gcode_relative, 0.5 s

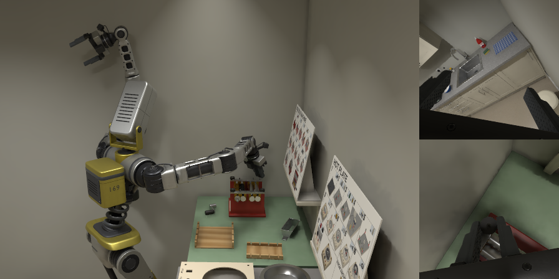R 669 -176 1014, 44 5 -90, 9 -100 -1, 24. L -22 277 1624, -78 46 -42, 59 31 -75, 110. Base. Camera -745 -1627 1806, 58 76 -29, 79 -61 -1

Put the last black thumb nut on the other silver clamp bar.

T1 G91 G1 X2.0 Y2.0 Z-0.1 A0.0 B0.0 C0.0 S0.3
